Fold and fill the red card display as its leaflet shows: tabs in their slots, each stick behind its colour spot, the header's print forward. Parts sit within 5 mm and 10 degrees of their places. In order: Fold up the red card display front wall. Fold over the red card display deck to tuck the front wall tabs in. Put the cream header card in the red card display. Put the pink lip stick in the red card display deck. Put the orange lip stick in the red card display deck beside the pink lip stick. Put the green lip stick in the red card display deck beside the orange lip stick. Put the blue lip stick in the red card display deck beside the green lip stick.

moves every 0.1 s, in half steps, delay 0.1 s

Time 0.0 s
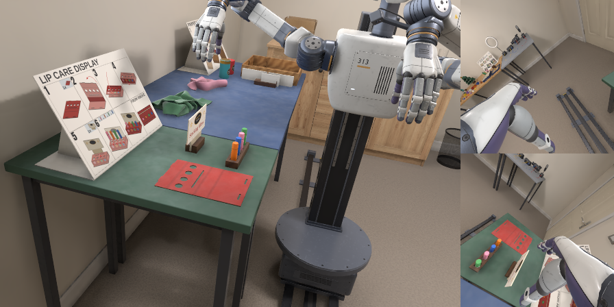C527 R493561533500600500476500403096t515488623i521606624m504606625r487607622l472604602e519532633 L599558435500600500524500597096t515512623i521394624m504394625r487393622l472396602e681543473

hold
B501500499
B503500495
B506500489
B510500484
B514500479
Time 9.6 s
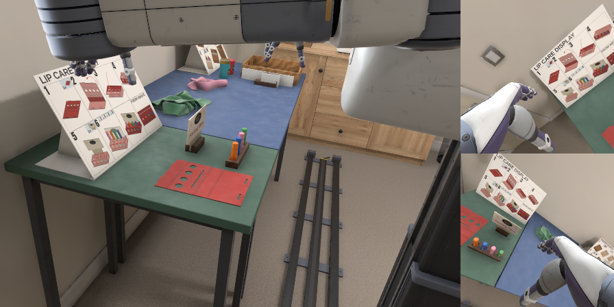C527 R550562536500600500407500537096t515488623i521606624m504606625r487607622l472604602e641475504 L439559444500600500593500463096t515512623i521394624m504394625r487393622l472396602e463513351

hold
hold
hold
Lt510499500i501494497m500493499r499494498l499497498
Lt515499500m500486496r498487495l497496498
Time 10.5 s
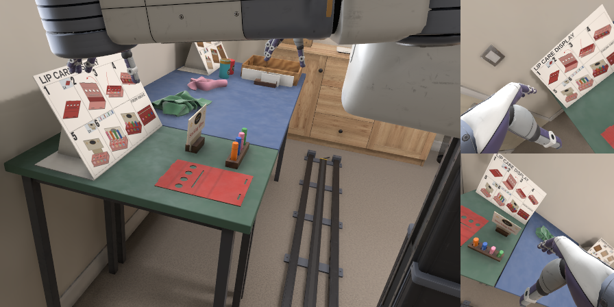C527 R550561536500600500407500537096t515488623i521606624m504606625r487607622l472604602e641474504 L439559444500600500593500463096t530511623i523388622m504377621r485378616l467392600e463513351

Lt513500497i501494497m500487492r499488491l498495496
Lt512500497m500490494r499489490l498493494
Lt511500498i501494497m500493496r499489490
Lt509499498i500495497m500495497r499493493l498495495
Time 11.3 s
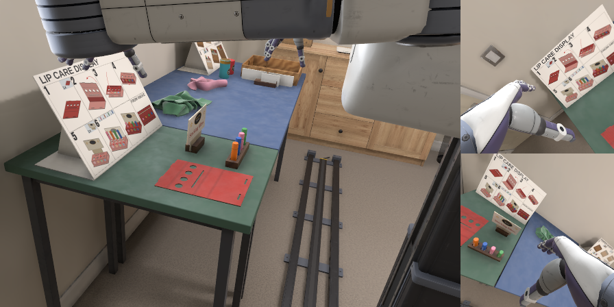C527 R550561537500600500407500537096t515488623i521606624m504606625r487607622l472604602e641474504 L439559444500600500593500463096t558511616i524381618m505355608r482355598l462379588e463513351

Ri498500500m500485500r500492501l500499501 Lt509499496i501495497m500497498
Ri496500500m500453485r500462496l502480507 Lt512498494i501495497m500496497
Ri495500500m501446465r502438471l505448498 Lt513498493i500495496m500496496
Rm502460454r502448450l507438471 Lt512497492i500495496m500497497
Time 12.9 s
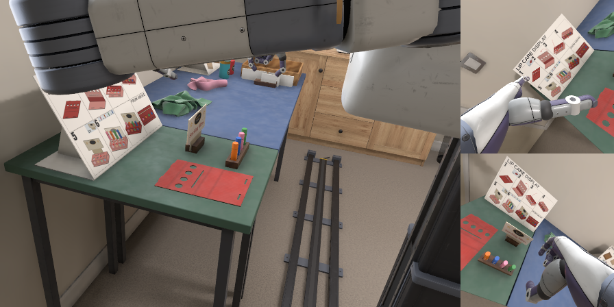C527 R532569519500600500406500534038t515510617i515582615m507544575r490540566l478540560e630486515 L452570440500600502578501438096t610495576i526357597m504347602r482355598l462377585e464520340

R418536421t500506498i500496499m500500498r500500499l501500499 L560556482501538498500t506495488e506516464
R419536419502496501500t500502496i500500499m499500500l501500500 L558556481503538499500t505494489
R419534419t500502500i500497499m500499500 L559556480503538499500t504494489
R420534420500496500500t500506499i500494498m500500497r500500497l500500498 L559554480503538499500t504494489
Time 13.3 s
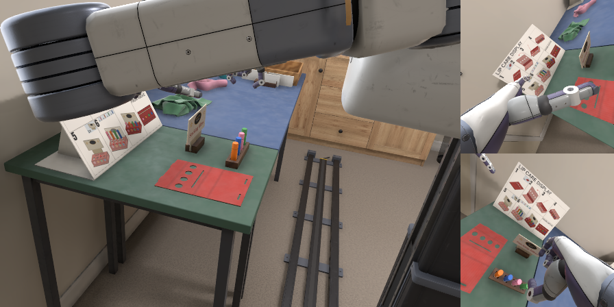C527 R515577504500600500405500532033t515514613i516579612m506544574r490540566l479540559e613502524 L464581436501600503559502419096t618488561i526357596m504347602r482355598l462377585e465524332

R420536420t500499498i500501499m500500501r500500501l500499500e390574506 L561554481503540499500t503495489
R422536421500496500500m500500501r500500501 L558554481503538499500t502495490
R421538423 L558554481503538499500t502496492
R422544426500496500500l500500501 L558554481501538498500
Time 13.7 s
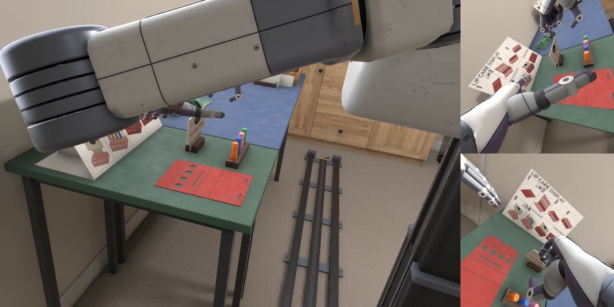C527 R499584488500600500404500530032t515514610i515579611m506544574r490540566l479539559e591517526 L476592432502600504535503406096t622481547i526357596m504347602r482355598l462377585e467528327

R424554431 L558556481500538500500t500499498
R428566440502496501500 L558558481503538499500e502506501
R436582454e429558459 L558570481503536499500
R446596469e445554459 L552584485503534499500
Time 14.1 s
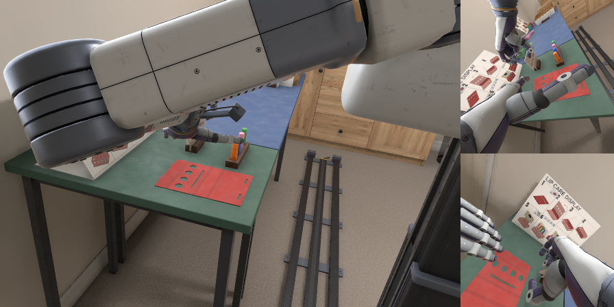C527 R484594474501600500404501527034t515513610i515580611m506544574r490540566l479539560e571531520 L487604428503600504509504400096t623479542i526357596m504347602r482355598l462377585e468531326

R457604483499500502500e460550460 L543598487501528498500
R468610496 L530602491501520498500
R476596503 L517592493500510500500
R485576506 L508572498
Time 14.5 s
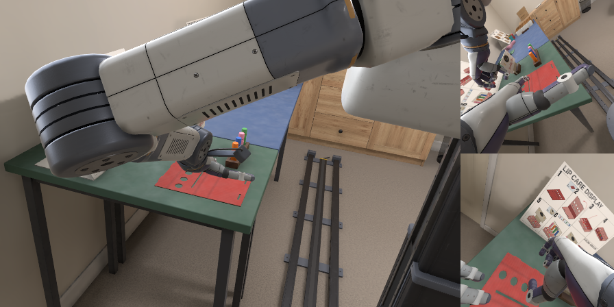C527 R474614470500600500404500527034t515513610i515580611m506544574r490540566l479539560e562542511 L496622425504600505489505401096t623479542i526356596m504347602r482355598l462377585e470536330

R493546505 L503544499
R498520504 L501520498
hold
hold
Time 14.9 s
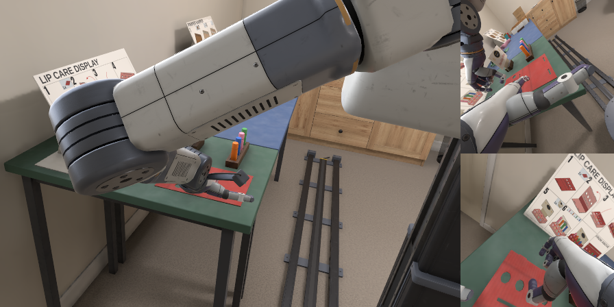C527 R472625470500600500404500527034t515513610i515580611m506544574r490540566l479539560e560546507 L497633425504600504487505401096t623479542i526356596m504347602r482355598l462377585e473542332

L500500500
R500504500 L500502500
R500520500 L500512500
R500536500 L502522501
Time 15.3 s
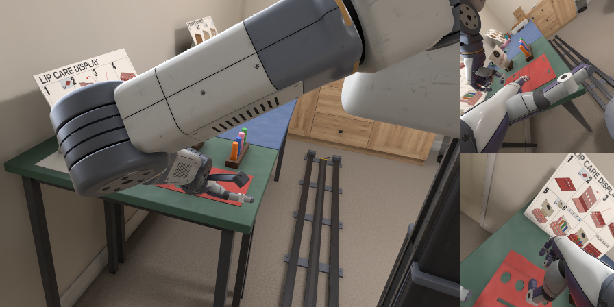C527 R472626470500600500404500527034t515513610i515580611m506544574r490540566l479539560e560547507 L497633425504600505488505401096t623479542i526356596m504347602r482355598l462377585e473542332

R500542500 L502528501
R500540500e493512487 L500526500
R501526498 L500524500
L501520498
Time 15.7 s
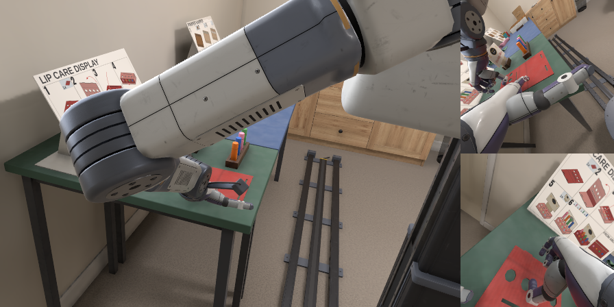C527 R472634470500600500404500527034t515513610i515580611m506544574r490540566l479539560e560550505 L497638425504600504488505401096t623479542i526357596m504347602r482355598l462377585e474545333

L499522497
L498524495
L498528495
L498532492m499503503
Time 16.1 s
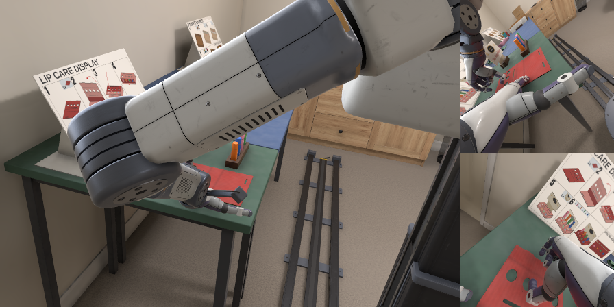C527 R472634470500600500404500527034t515513610i515580611m506544574r490540566l479539560e559550504 L497642424504600505487506401096t623479542i526356596m505344599r482354597l462377585e476547334

L497538489m499507508r500502502
L497542489i501502503m499510512r500505505
L499538490i501505506m498510511r500508509
L499532490m497510512r499510511
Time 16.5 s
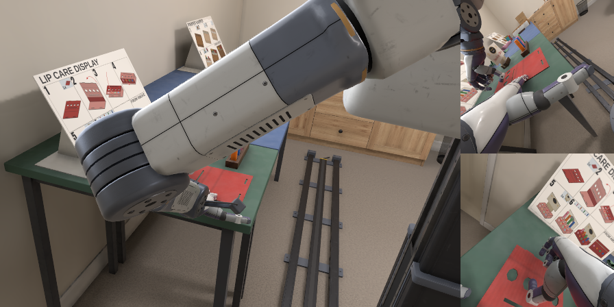C527 R472634470500600500404500527034t515513610i515580611m506544574r490540566l479539560e559550504 L497645424504599512487512402096t623479542i527353592m505340593r483351591l462377585e478549333

Li500508510r498509511
Li500509510m496509511
Lr497509510
Li500509510m496509511r497510511
R496502503 Li501510510
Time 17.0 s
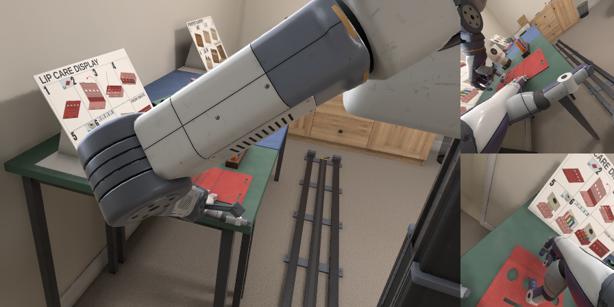C527 R472634470500600500404500527034t515513610i515580611m506544574r490540566l479539560e559550504 L497646424504599514487514402096t623479542i527354593m504341594r482352593l462377585e479550332

R494504506 Li502510511r498510511
Lm497509511r499510511
Li503508510m498509511r500510511
Li503509510
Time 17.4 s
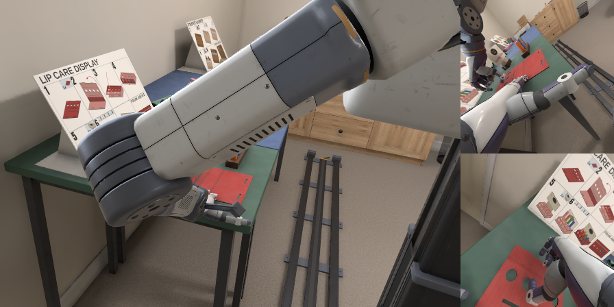C527 R472634470500600500404500527034t515513610i515580611m506544574r490540566l479539560e559550504 L497646425504599514487514402096t623479542i527354594m504341595r482352593l462377585e479550332

Li503510511m499509511r500510511
Li503508508
R496506503 Li502508509
R496516503 Li502509510m498510511
R497524501500498500500 Li501510511m497510512r498509510
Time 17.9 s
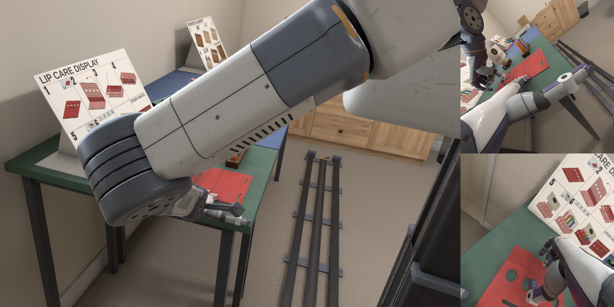C527 R472634471500600500404500527034t515513610i515580611m506544574r490540566l479539560e559550504 L497646425504599514487514402096t623479542i528354594m505342595r483352593l462377585e479550332

R497524501 Li500510510m496510511
R497516501 Lm496509510r497509510
Li499510510
Li500509510m496507509r498509510
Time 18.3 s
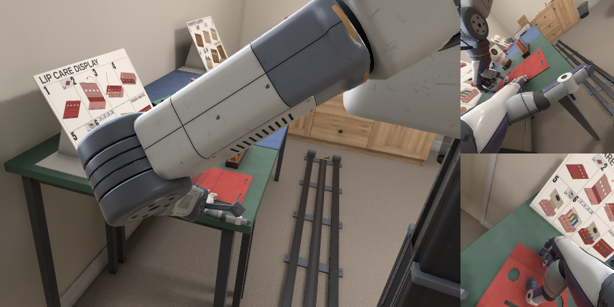C527 R472638470499600500403499526034t515513610i515580611m506544574r490540566l479539560e559552503 L497645425504599514487514402096t623479542i527355594m504342595r482352594l462377585e479550332

Rt500500501 Li501508508m497505507
Li501507508m497504506
Rt501505497i501495497 Li502507509m498506508r500510511
R498508504 Li503506508m498508510r500510511
R498510504 Li503509510m499510512r500510511
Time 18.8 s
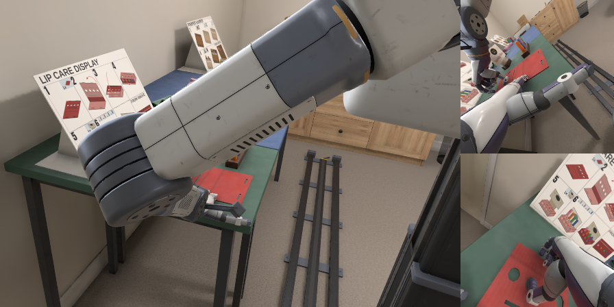C527 R472638470500600500403500526033t515514609i516579610m506544574r490540566l479539560e559552503 L497646424504599514487514402096t623479542i527353593m504341594r482352593l462377585e479550332

R497508501t501503499 Li503505506r500510511
R499508502t501507498i501493498m500500499r500500499l500500499 Li503501501m499510512r500510511
Rt501514497i502486496m500500497r500500497l501500497 Li503497495m498510512
Rt502519495i503480493 Li502496495r499510510
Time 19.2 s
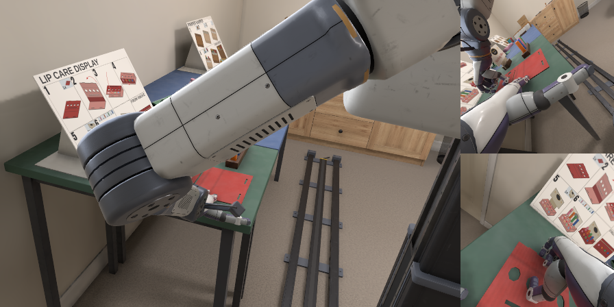C527 R472638470499600500403499526028t516517607i516577608m506544574r490540566l479539560e559552502 L497645424504599514487514402096t623479542i528354594m505342595r482352594l462377585e478550332

R496508503m500500497r500500497l501501497 Li502496495m497510512r498510511
Rt502519494i503480492m500500497r500500497l501500497 Li500497494m497510512r498510511
Rm500500497r500500497l500500498 Li498501502m497510512r498508510
Rm500500497r500500497l500500498 Li498502503m498510512
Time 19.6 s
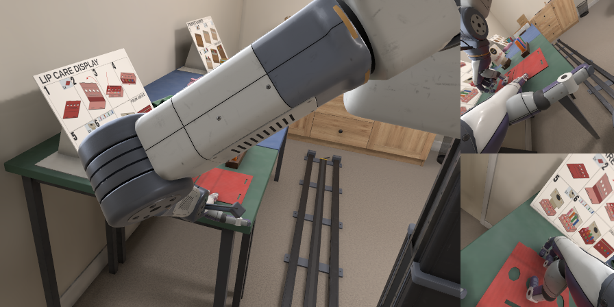C527 R472638470499600500403499526028t516518607i516577608m506544570r490540562l479539556e559552502 L497646424504599513487514402096t623479542i529351589m504340593r481351591l462377585e479550332

R496504503501502503500 Li498502503m499510512r499509511
R499498502502502508500m500500497r500501497l500501498 Li498504505m500510512r500510511
R499488502506502522500 Li497506508m501510512r501509511
R502478501509500534500m500500497l500501498 Li497509511m501509512r501509511
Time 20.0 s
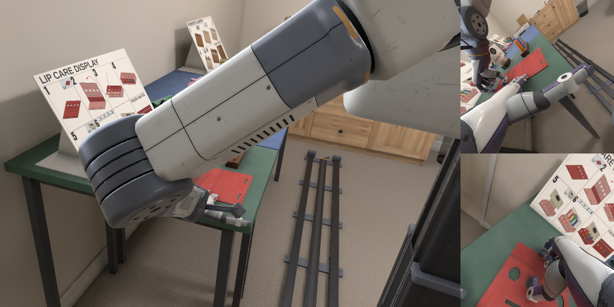C527 R472638470497600501403497526028t516518608i516577608m506544567r491540559l479540553e560552502 L497646424503599513486513402096t623479542i528351590m504340592r481350591l462377585e479551332

R504470500509500541500m500501498r499501499 L499524490480498498500i496509511m501508511r501509511
R507470499509502541500e557524495 Lm501508510r501510511
R508474498509502541500 L499526490i495509511m501509512r501510511
R510474499510500540500t502519493m500501499r500501499l500501499 Lm501510512
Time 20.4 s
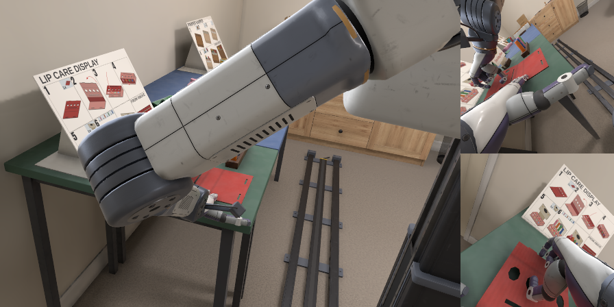C527 R472632470473596507407472525028t516518608i516577608m506544564r490541557l478541552e571557502 L497646424504599513487514402096t623479542i527353592m504341594r482351592l462377585e479550332

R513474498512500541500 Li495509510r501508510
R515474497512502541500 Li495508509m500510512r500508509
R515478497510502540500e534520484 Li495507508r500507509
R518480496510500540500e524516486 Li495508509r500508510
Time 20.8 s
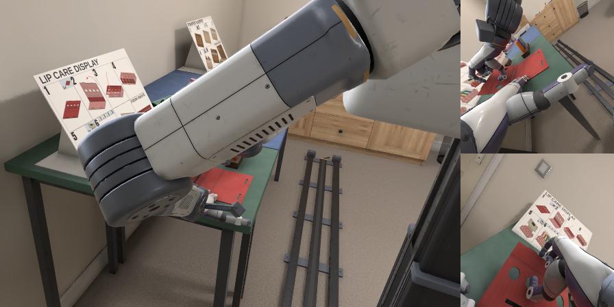C527 R474627470448584515419446522028t516518608i516577608m506545563r490542556l478542551e581562499 L497645425504599514487514402096t623479542i527354594m504341595r482351592l462377585e479550332

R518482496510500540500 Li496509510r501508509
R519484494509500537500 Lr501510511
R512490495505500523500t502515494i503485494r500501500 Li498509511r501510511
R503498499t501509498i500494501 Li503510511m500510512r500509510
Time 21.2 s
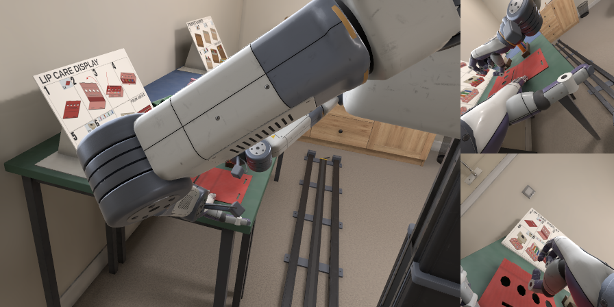C527 R478622469428566520436425517004t517533603i519559601m506545563r490542556l478542551e585565496 L497646424504599514487514402096t623479542i523354594m505341595r482352593l462377585e479550332

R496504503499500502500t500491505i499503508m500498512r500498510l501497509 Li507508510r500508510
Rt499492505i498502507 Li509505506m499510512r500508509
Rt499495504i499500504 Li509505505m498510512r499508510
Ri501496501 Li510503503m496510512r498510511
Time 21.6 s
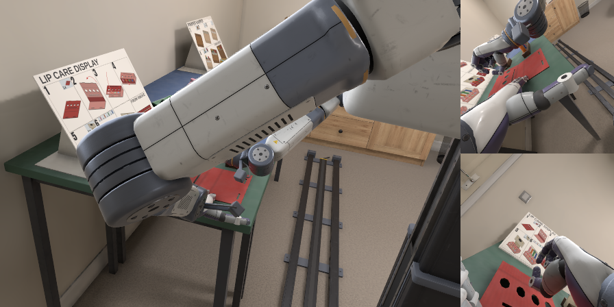C527 R478621469425562521440422517003t518532605i518558607m506543572r490540564l479539558e585565495 L496646424504599514487514402096t623479542i526354594m506341595r483352593l462377585e479550332

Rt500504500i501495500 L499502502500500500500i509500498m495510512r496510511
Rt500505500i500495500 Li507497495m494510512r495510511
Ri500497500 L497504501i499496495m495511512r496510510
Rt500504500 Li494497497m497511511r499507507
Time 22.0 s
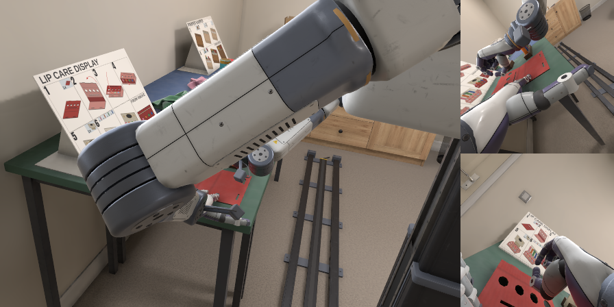C527 R478621469425562521440422517000t517535606i519553608m506543574r490540566l479539560e585565495 L497645425504598518487519403096t623479542i535355594m503346601r480356599l462377585e480552329

Rt500503500 Li493502503m500510510r501503503
Rt500494500i499511500 L498516495485498499500i495503504m502508508r504500500
Rt499482501i498519500 L498534487473498499500i497501502m504507507r506498497
R500500500499500497500t498478504i497524503 L499546481464498499500i499498497m505507507r507496495
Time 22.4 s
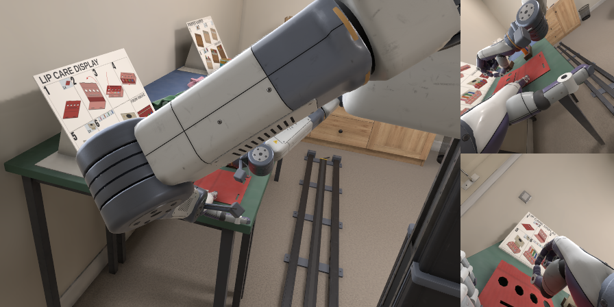C527 R478621469425562521440422517000t517538607i519554608m506543574r490540566l479539560e585565495 L497644425504598517487517402096t623479542i528355596m503347602r481357600l462377585e479551330

R507494499498500492500t498484503i497519503 L501544482467498498500i499496495m504511511r505499498
R510492503494500481500t499490502 Li498497494m502510512r503505506
R499500506493500471500 Li497497496m499509512r500509511
R485506506491500466500 Li495500500m496509513r496509511l499500500
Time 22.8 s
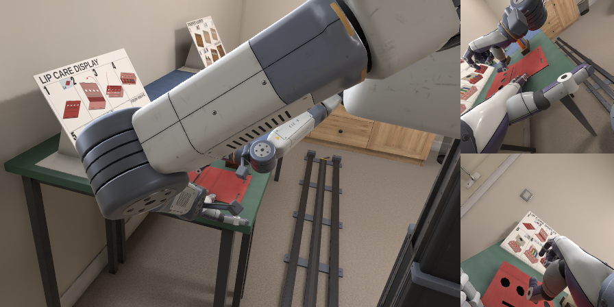C527 R480620468428567520435426518031t515515610i515580611m506543574r490540566l479539560e587564497 L496646424504599511488511401096t623479542i529350587m507338589r485348587l462377585e478549333

R479510505491500463500 Li494502504m494509513r493509511l497501501
R478512506489500462500 Li496508512m493509513r491508511l496502503
R480514507489500462500 Li499508512m493509513r491507510l496504504
R480514507490500460500e455474524 Li503508512r492507510l498504505
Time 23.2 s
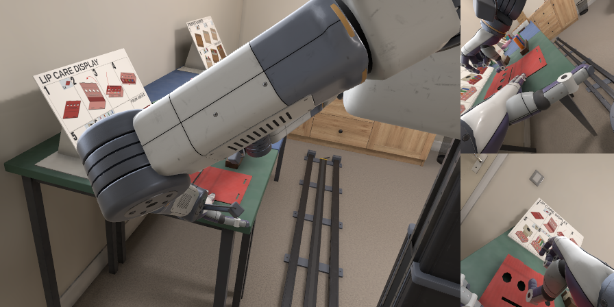C527 R478622469447584515420445522034t516513611i515581611m506543574r490540566l479539560e585561500 L496647423504599511487511401096t623479542i524349586m503336587r481347585l459376584e478550333

R478514506490500460500e446470523 Li508509512m498509513r495509512l501503504
R476514507490500460500 Li509509512m501509513r498509512l503501502
R477516508489500462500 Li509509512m503509513r501509512l503496496
R481514506490500465500 Li509509512m503509513r503509512l504496495
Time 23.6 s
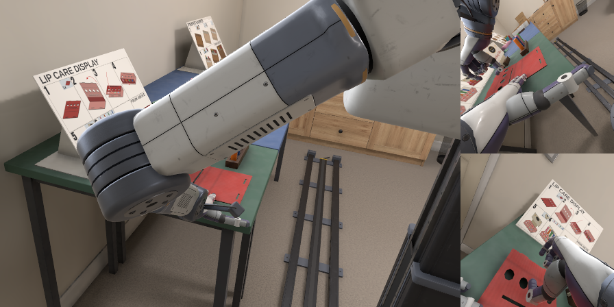C527 R475625470471595509408469525034t516513611i515581611m506543574r490540566l479539560e575556504 L496646424503599511487512402096t623479542i525350588m503338589r479348587l459378586e478550333

R485512506491500470500 Li509509512r502509512
R489508503493500480500 Lm499509513l500497496
R493506505497500489500 Li505509512m495509513r497509512l498498497
Li502509511m492509512r494509512l498499499
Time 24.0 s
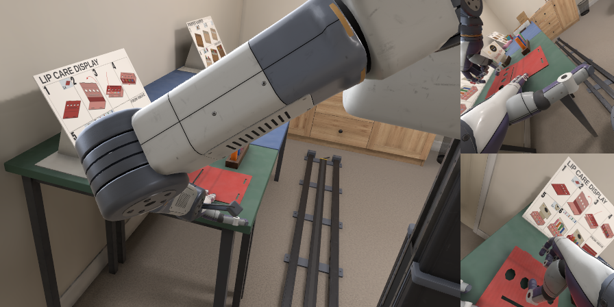C527 R473627470490599503404490526034t516513611i515581611m506543574r490540566l479539560e567552505 L496646424505599511488512401096t623479542i530350588m508338589r485348587l463375583e478549333

Li499508511m489509512r492510512l499501501
Li498508510m489510512r491510512l500501502
Lm489510512r492510512l500500499
Li502507509m492510512l500499499
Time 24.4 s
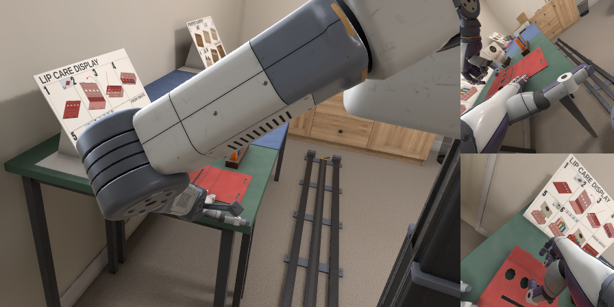C527 R473627470492600502404491526034t516513611i515581611m506543574r490540566l479539560e566552505 L496646424505599512487512402096t623479542i526351590m503338590r480349589l461375584e478549333

Li505506508m495509512r498510512l500501502
Li509505507m498509512r501509512
Li510504505m501509511r504509512l500501501
R496504503 L499534488i510504505m502509512r506509512
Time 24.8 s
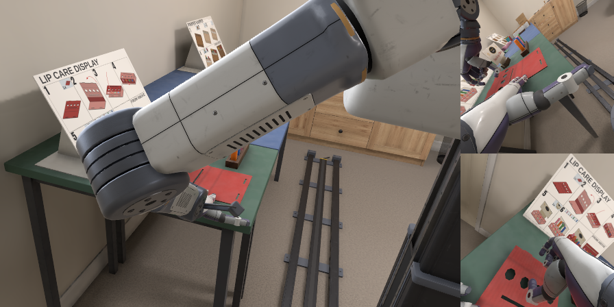C527 R473627470492600502404491526034t516513611i515581611m506543574r490540566l479539560e566552505 L496646424504599512487512402096t623479542i525351590m502339590r479349589l461376584e478549333

Li509505506m502509512r505509512l500501500
Lm499507511l500501501
Li504506508m495507510r499509512
Li501506509m492509512r495509512
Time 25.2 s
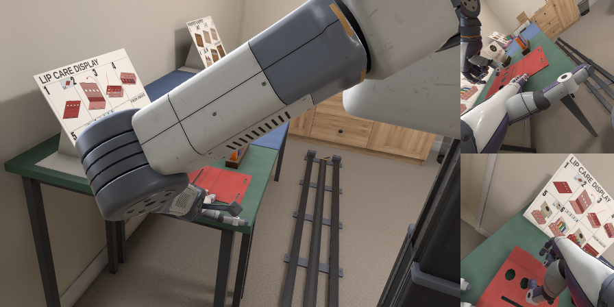C527 R473627470492600502404491526034t516513611i515581611m506543574r490540566l479539560e566552505 L495646424504599511488512401096t623479542i531350588m508338589r485348588l461377585e478549333

Li498507510m489509512r492509512
R496512503501500503500 Li496508511m489510512r491510512l499501501
R494524503501500507500 Li497508511m489510512r491510512l498501501
R493532505501500510500 Ll499500501
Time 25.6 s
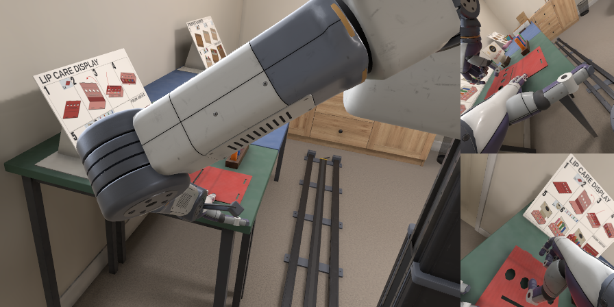C527 R473628470491600503404491526034t516513611i515581611m506543574r490540566l479539560e566552505 L496646424504599511487512402096t623479542i526350588m503338589r480348588l461377585e478550333

R493530505503502511500 Li503509511m495507510r497509512l501500500
R495528504502502508500 Li508509512m499506509r501509512
R494524503 Li509509512m502505509r505508512
Li509509511m504506509r507508512
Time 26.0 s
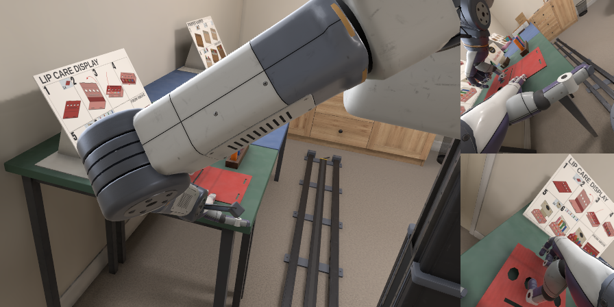C527 R472633471484599505405484527034t516513611i515581611m506543574r490540566l479539560e568556502 L497647424504599511486512402096t623479542i524350588m501338589r479348588l461377585e478550333

R496508503 Li509509511m504508512r507508512
R498504504 Li507509512m502509513l499500500
Li504508510m498509512r500509512
Li500508510m493509512r496509512l501500500
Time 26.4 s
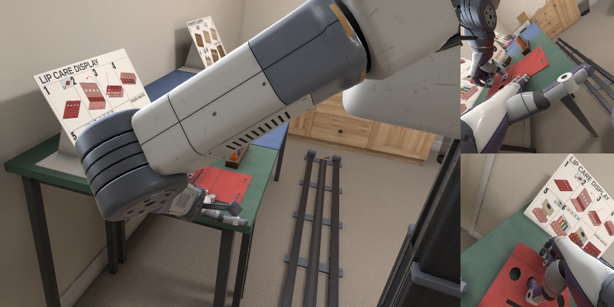C527 R471635471484599504405483527034t516513611i515581611m506543574r490540566l479539560e568557501 L495646424505599512488512401096t623479542i531351589m509338590r486348588l461377585e478549333

Li497508511m489509512r492509512
Rt500501498i501498497 Li494508511m489509512r491510512l501500500
R496506503t501505496i501495496 Li495508511m489510512r491510512
R496508503 Lr493510512
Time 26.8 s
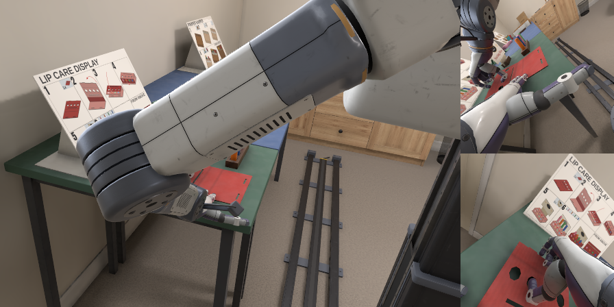C527 R471634471484599505405483527034t516513610i515580611m506543574r490540566l479539560e568557501 L496646424504599512488512402096t623479542i526350589m504338590r481348588l462377585e478550333

R496508503t501505498i500501500 Li501509511m495510512r497509512
R496508503t500503499i500500499 Li506509512m499509512r501509512
R496508503t500508498i501492498m500500498r500500498l500501499 Li509509512m503508511r505509512
Rt501514496i502485495m500500497r500500497l501500497 Li509509512m505507510r508508512
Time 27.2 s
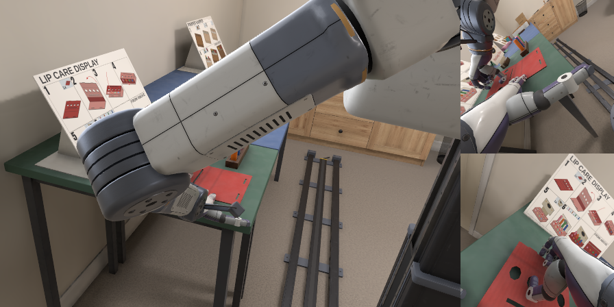C527 R471635471484599505405483527028t516518607i516579608m506543574r490540566l479539560e568558501 L497646424504599512486512402096t623479542i524350589m501338590r478348588l462377585e478549333

Rt502518495i503481493m500500497r500500497l501500497 Li509509511m505506509r508509512
Rm500500497r500500497l501500497 Lm503505508
Rm500500497r500500497l501500497 Li504509511m499505508r502509512
Rm500500497r500500497 Li500509511m494506509r497509512l499500500
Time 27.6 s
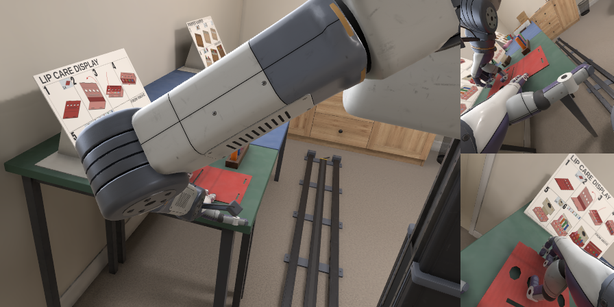C527 R471636471484599505405483527027t515519607i516578608m506544571r490540562l479539556e568558501 L495646424505599511488512401096t623479542i531350588m509338589r486348588l462377585e478549333

R497500501501500503500m500500497r500500497l500500498e501496503 Li496508511m490508511r492509512l498501501
R499494502501500507500 Li493508511m489509512r491510512l497501502
R502486501504500518500m500500497r500501497l500501498 Li493508511m489509512r491510512l497502502
R505480498509500530500 Lm490510512r492510512l499502502
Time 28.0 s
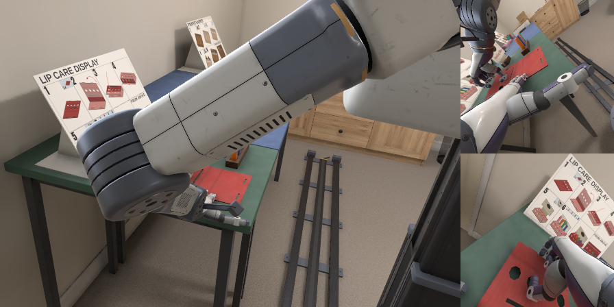C527 R471635471482598505405481526027t516519607i516578608m506544567r490540559l479539554e568557501 L496647424504599511488512401096t623479542i527350588m504338589r481348587l459377585e478549333

R510476499509500537500m500500497 Li499509511m494509512r496510512l501501502
R513476498509500541500m500501498r499501499l500501499 Li504509512m498509513r500509512l504501501
R513478498509502541500e552526480 Li508509512m503508512r504509512l506500500
R515478497511502542500e543522480 Li509509512m506509513r508509512l506497497
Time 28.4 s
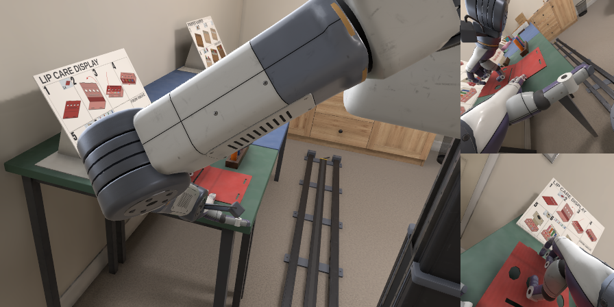C527 R473629471460591511412458524027t516519608i516578608m506544564r490541557l479540552e578562499 L497646424504599512486512402096t623479542i523350588m500338589r478348588l459378586e478549333

R515480497512500541500m500501499r500501499l500501499 Li509509512m506509513r508509511l504498497
R518480496510500540500 Li508509512m504509513r507509511l500499499
R521480495510500540500 Li504509511m500509512r503509512l498501501
R522482494510500540500 Li500509511m495509512r498509511
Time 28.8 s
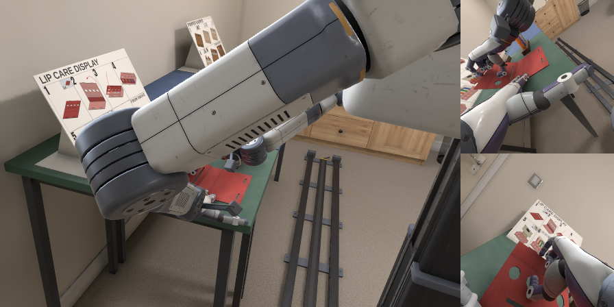C527 R475624470436575518428434520028t516519608i516578608m506545563r490542556l478542551e586565495 L495646424505599511488512401096t623479542i531351589m509338590r486348587l464376583e478549333

R516488495507500529500 Li496508511m490509512r493509512l498501501
Li492508511m489509512r491510512
R500500500 Li492508511m489510513r491510512
Rt503519493r500501500 Li494508511m490510512r492510512
